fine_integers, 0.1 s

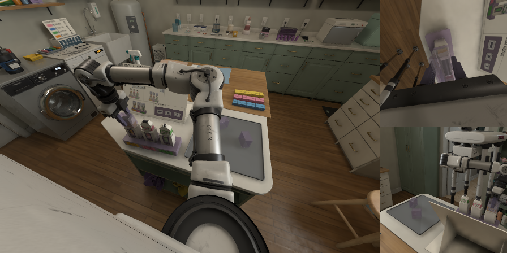R 525 445 162, 12 -7 -99, 99 12 11, 37. Base. Camera 244 28 563, 63 24 -74, 36 -93 0
52460,44505,16152,19944,22502,439,3723,0,0,0

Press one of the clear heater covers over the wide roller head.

53002,44099,15865,20242,22840,276,2604,-4,5,1
